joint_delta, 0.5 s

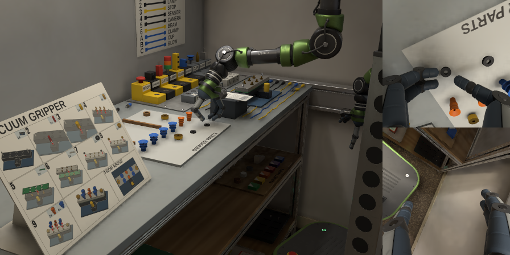R joints 14 -34 74 14 -48 15, 147 -235 721, 44 -24 -87, 64 -60 49, 126, tips 0 -75 146, 12 74 147, -12 74 147. L joints 26 -9 91 -40 -60 -113, 381 441 889, 1 6 -100, 18 98 6, 25, tips 0 22 129, 12 -21 130, -12 -20 130. Torso joints 823. Base. Camera -655 1587 1440, 65 -67 -35, -71 -70 1

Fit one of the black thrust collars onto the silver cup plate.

Rt500500500i500500500m500500500 L500503486495509508499t500500501i500500500m500501499 B500500500
